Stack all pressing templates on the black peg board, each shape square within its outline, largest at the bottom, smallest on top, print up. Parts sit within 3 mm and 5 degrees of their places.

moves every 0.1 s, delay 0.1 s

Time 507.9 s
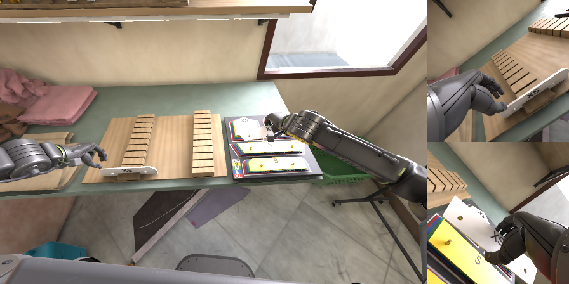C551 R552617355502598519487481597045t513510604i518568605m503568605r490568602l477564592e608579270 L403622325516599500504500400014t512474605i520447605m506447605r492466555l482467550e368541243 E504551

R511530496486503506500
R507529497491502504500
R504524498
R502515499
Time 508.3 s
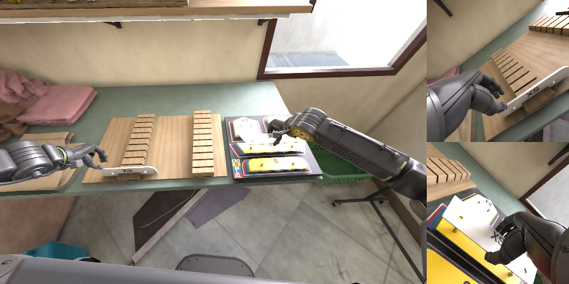C551 R555627353495600502492498600045t513510604i518568605m503568605r490568602l477564592e608580271 L403623325515599501504500400014t512474605i520447605m506447605r492466555l482467550e368542243 E504551

hold
Rm501495499r499498500
hold
hold
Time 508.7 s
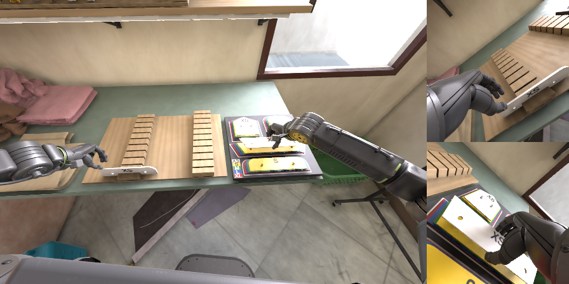C551 R555630353495600501492499600046t513510604i518568605m503568605r489568602l477564592e608581270 L403623325515599501504500400014t512474605i520447605m506447605r492466555l482467550e368542243 E504551

hold
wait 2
R501504498499500500500 L500507499
R501509498 L500515499
R501513498 L501523499
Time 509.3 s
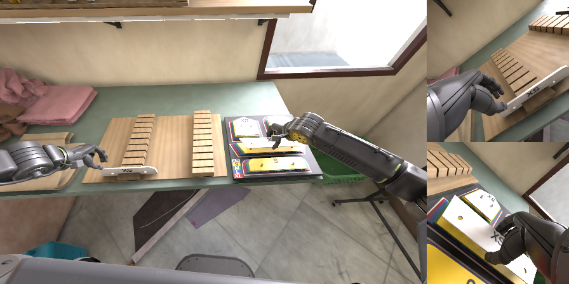C551 R555631353495600500492499600046t513510604i518568605m504568605r489568602l477564592e607581271 L402625325515599501504500400014t512474605i520447605m506447605r492466555l482467550e368543244 E504551

R501514499t500511499i500495500m500496499r500499500 L502526499t500496500i500503500m499503500
R501512499t500504500i500498500m500499500 L503524499t500493500i500505500m499505500
R501508499t500499500i500501500m500501500r500501500l500501500 L502520499i500505500
R501504499t500499500i500501500m500501500l500502500 L502513499t500494500i500506500m500505500
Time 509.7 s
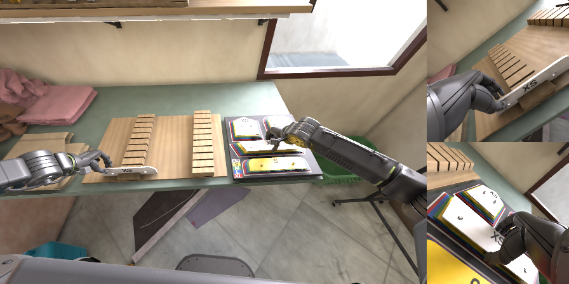C551 R556635353495600500492500600047t513509604i518569605m504568605r489568602l477564592e607583270 L403632325515599501504500400007t512470605i520451606m505450605r492466555l482467550e368547246 E504551

Rt500498500i500502500m500502500r500503500l500503500 Lt500494499i500506500m500505500
Rt500498500i500503500m500503500r500503500l500503500 L501502499t500496500i500506500m500505500
Rt500495500i500506500m500506500r500506500l500507500 Lt500497499i499502499m500501500
Ri500505500m500505500l500508500 Lt501490497i498504498m500502499
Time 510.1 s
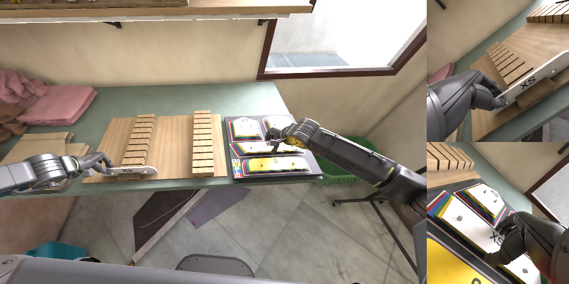C551 R556636353495600500492499600052t513507604i518571605m504571605r489571602l477567592e607583270 L403634325515599501504500400001t512468606i521455606m505454606r492466555l482467550e367549247 E504551

R500498499i500503500 Lt502483494i497507497m500504497r500500497l500500498
R500493499t500499500r501502500 Lt503479491i498508496m500507496
R500485499l500502499 L500499499i499507496
R500474499 L500492499t503481492m499505497r500500498l501500498
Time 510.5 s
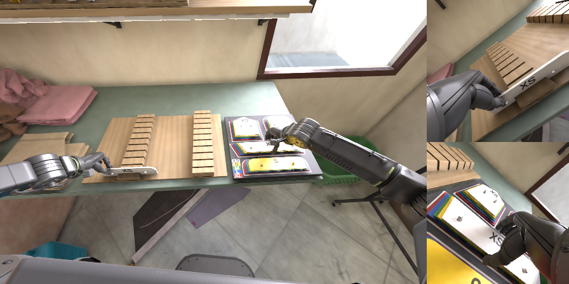C551 R556634353495600500492500600059t513503604i518575605m504575605r489575602l477575592e607582270 L403634325515599501504500400000t512467605i520455606m506455605r492466553l482467548e367549247 E504551

R500465499501500499500 L501484499i498508496r500500498
R497462496505499498500l501500500 L501472499t502483493m499507497r500500498l501500498
R494464494509498496500t500498500i500502500m500502500r500502500l500501500 L503463499
R491472491514496495500 L512458501500500499500i497510496m500507497r500500498l500500498
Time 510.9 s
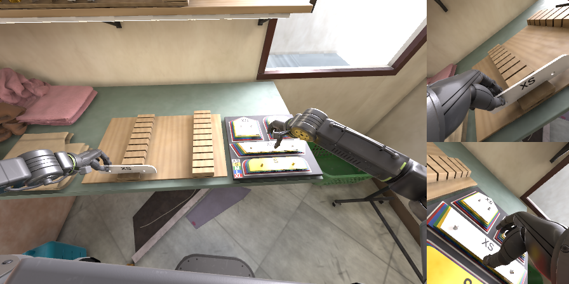C551 R555624352496600503491497600059t513503604i518575605m504575605r490576602l477576591e608580270 L403629325515599501504500400000t512465605i520454606m505454605r492466551l483467546e368547246 E504551

R489479490516495494500l500502499 L524458506499500498500
R488486490518495493500e505502491 L538466515498499494500
R488490490518495493500e504503492 L548474523496499491500r500499498l500499499
R488492490518495493500 L555482529495499488500
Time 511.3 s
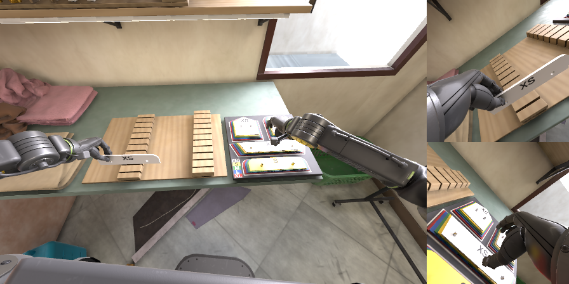C551 R551617350504597524485477596063t513502604i518577605m504577605r490577602l477578590e610579268 L413616329520598499505498400000t512465605i519454606m506454605r492466549l482467544e368546247 E504551

R488492490518495493500 L557485533495500487500
R488492489518495493500 L558487533495500487500
R488492489519495493500 L559487533496500487500r499499499l500499499e518549549
R487492489519495494500 L560489531496500487500e523542550
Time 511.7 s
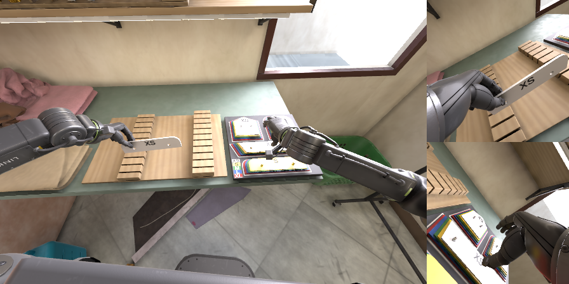C551 R547614348510590543477460589063t513502604i518577605m504577605r490578602l477579590e611582264 L433611340533594492504490401000t512465605i519454606m506454605r492465548l482466544e371563261 E504551

R486492490519495494500 L562490529496501487500
R486491491518495493500 L563492526497502487500
R485490491518495493500 L564493524497503488500
R484489491519495493500 L565494522498504488500
